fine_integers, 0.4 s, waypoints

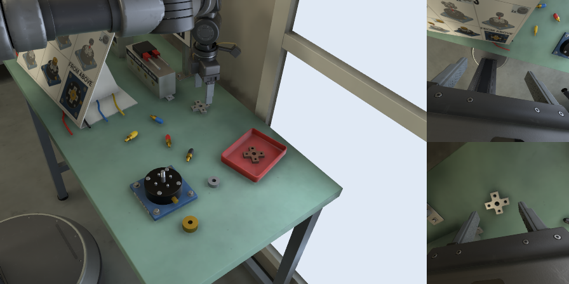R 639 -217 66, 0 0 -100, -29 -96 0, 75. L 315 -32 351, 0 0 -100, 0 -100 0, 110. Camera 53 -922 749, 49 53 -70, 78 -62 7
63908,-21708,6620,-31077,4572,-2,7471,31501,-3226,35063,-31409,-9,8,11000

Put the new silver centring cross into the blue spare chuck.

63915,-21079,5852,-31103,4287,1,7471,31490,-3314,35060,-31408,-9,8,11000
